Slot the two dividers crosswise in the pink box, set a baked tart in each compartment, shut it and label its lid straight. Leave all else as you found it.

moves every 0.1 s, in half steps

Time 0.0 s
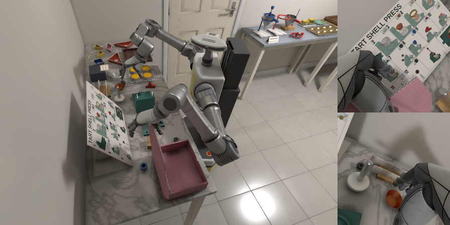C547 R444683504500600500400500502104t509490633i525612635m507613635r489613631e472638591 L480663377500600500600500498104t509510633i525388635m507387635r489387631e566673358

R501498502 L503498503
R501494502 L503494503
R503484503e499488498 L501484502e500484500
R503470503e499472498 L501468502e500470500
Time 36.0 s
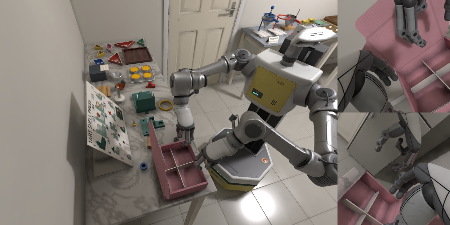C547 R520660370484599493532499405061t512512634i526590636m507589635r489543571e526659469 L546665341499600495595502531064t512488634i526408635m506409635r489457571e648652328

R518458516501500502500t498489500i500511500m500511500 L561434514478496487500t498511500i500489500m500489500e512440493
R509480508t498489500i500511500m500512500 L546450511483498489500t498511500i500489500m500489500
R503494503t498489499i500511500m500512500 L529466507488498492500t498511500i500490500m500490500
Ri500507500m500508500 L514484504i500494500m500494500
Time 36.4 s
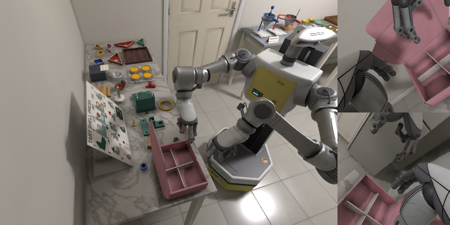C547 R521656371484598494532499405090t510499634i526605636m507604636r489544571e525655469 L555656342506598484595500533091t510502634i526394636m507395635r489456571e651642326

Li500498500
hold
hold
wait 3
L501500504
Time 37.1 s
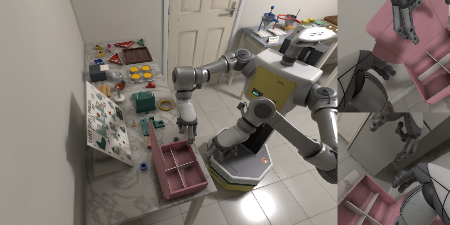C547 R521656371484598494532499405094t510496634i526606636m507606635r489544571e525655469 L555656342506598484595499533094t510504634i526394636m507394635r489456571e651642326

hold
hold
hold
R503498503 B500499498
B501496492
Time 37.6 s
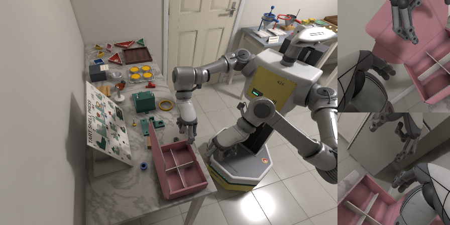C547 R521656372484598494532499405094t510496634i526606636m507606635r489544571e525655469 L555656343506598484595499532094t510504634i526394636m507394635r489456571e650642327

B501490482
R497498505 B502484470
B502478459
B502472449
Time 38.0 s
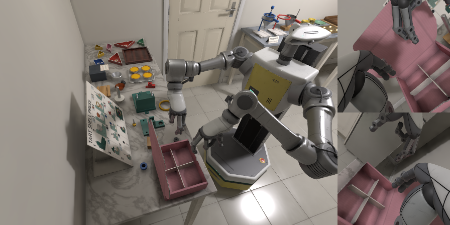C547 R509656388483598496524500403094t510496634i526606636m507606635r489544571e521655485 L540656357505599484597499525094t510504634i526394636m507394635r489456571e634642333

B502467440
L501496504 B503464433
B503461427
B502459423
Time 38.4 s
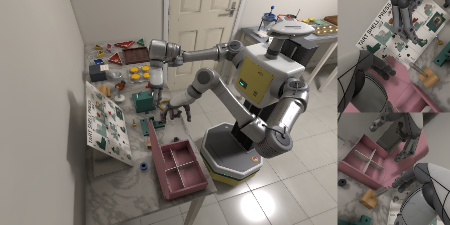C547 R485656432483599499505500400094t510496634i526606636m507606635r489544571e516655525 L510656395502598483600499505094t510504634i526394636m507394635r489456571e597642354

B502457420
B502456419
B503457419
B502458421
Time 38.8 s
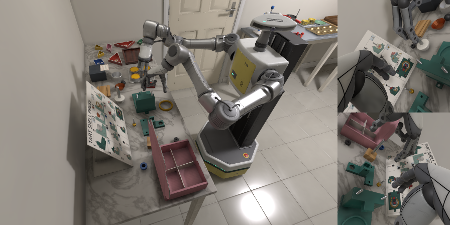C547 R469656491483599502482499402094t510496634i526606636m507606635r489544571e520655573 L484656449498598483598499482094t510504634i526394636m507394635r489456571e559642388

B502460425
B502463432
B503467438
B502471446
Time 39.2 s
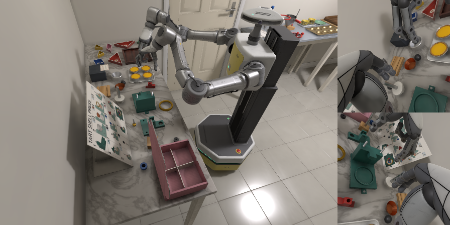C547 R466656544484599506462499407094t510496634i526606636m507606635r489544571e533655614 L472656500494598483593499462094t510504634i526394636m507394635r489456571e534641424

B502477456
B502482467
B502488477
B501494488
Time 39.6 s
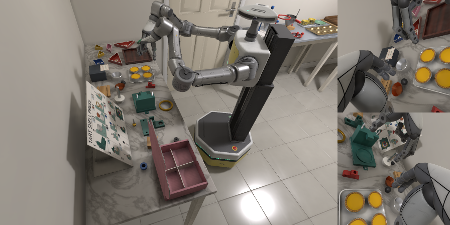C547 R469656570484599507453499412094t510496634i526606636m507606635r489544571e543655633 L470656526492598484588499453094t510504634i526394636m507394635r489456571e523642444

hold
hold
hold
hold
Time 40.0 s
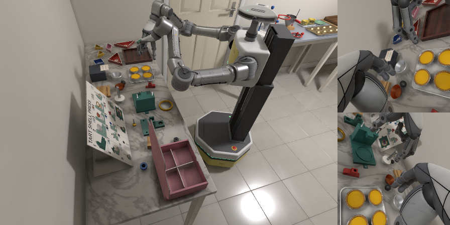C547 R469656571485598508452499412094t510496634i526606636m507606635r489544571e544655634 L470656527492598484588499452094t510504634i526394636m507394635r489456571e523642445

hold
hold
hold
R497516500 L492512506
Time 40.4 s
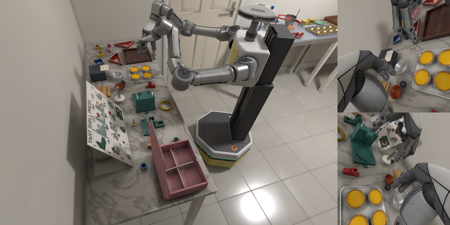C547 R469656571485599508452499412094t510496634i526606636m507606635r489544571e544655634 L470656527492598484588499452094t510504634i526394636m507394635r489456571e523642445

R493536501 L479528515
R487560503 L465546524
R483574504500498500500 L456556532
R481586505 L450566537
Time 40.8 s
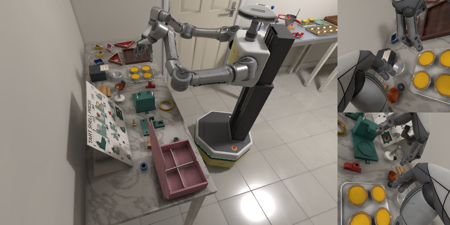C547 R466668572485599508452500412094t510496634i526606636m507606635r489544571e545662634 L463665532493598484588499452094t510504634i526394636m507394635r489456571e521646450

R481590505 L447572537501498502500
R483586504 L446574538
R484574503 L446572538
R488556502501498502500 L451566535
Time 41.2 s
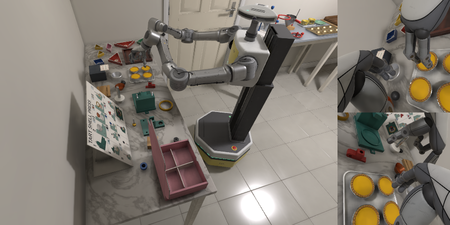C547 R462686573485599508453500412094t510496634i526606636m507606635r489544571e547672633 L451681540493599484588498453094t510504634i526394636m507394635r489456571e520654461

R493540501 L458558530
R497520500 L467544523
L477530516
L489514509
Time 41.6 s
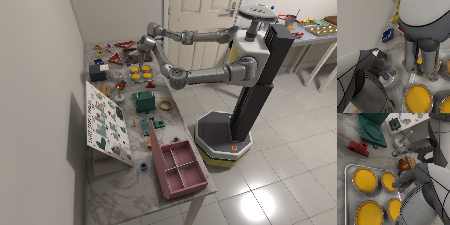C547 R460692573485598508453500412094t510496634i526606636m507606635r489544571e547674633 L444691545493599484588499453094t510504634i526394636m507394635r489456571e519658469

hold
hold
L503498497501498502500
hold
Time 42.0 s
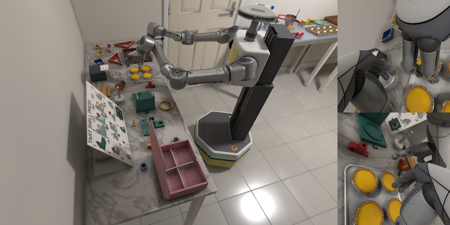C547 R460691573484598508453500412094t510496634i526606636m507606635r489544571e547674633 L443691545492599485588500453094t510504634i526394636m507394635r489456571e519659469

hold
R504516502500504500500 L503516500
R504536505500508500500 L504536502498502501500e503516503
R504552505500510500500 L505552503
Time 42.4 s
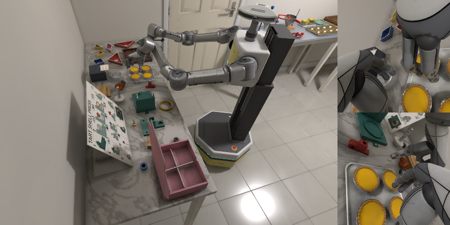C547 R461695574485598508451500413094t510496634i526606636m507606635r489544571e548677633 L443695546492598485588500453094t510504634i526394636m507394635r489456571e520661469

R504556505500508500500 L504556502
R504556502500506500500 L506554500
R503546500 L504546499
R503538500 L502538499
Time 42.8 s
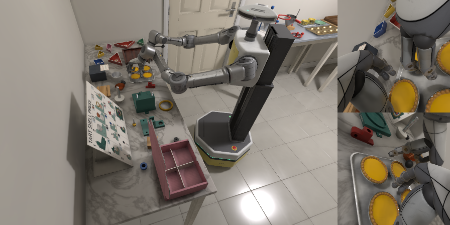C547 R461707574485599509447500415094t510496634i526606636m507606635r489544571e551684633 L444707546492598484588500453094t510504634i526394636m507394635r489456571e521667469

R503532500 L502532499
R503520500 L503518497
hold
hold
